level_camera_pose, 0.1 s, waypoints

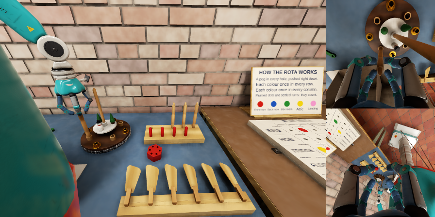R 368 -91 -150, -20 91 36, -96 -11 -26, 40, tips 0 -26 123, 27 0 123, 0 27 123, -27 0 123. L -334 209 378, -1 100 -1, 79 2 61, 30, tips 0 22 123, 22 0 123, 0 -22 123, -22 0 123. Base. Head 46 28. Camera 1165, 0 47 88, 100 0 0
R592477212480591536404489474040t500500500i500500500m500500500r500500500 L416552344499600499579502561030t500500500i500500500m500500500r500500500 B500500500 E500500

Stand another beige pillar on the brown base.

R592477212480591536404489475039i501500500 L419544344499600499579502561031t500501500 E498500
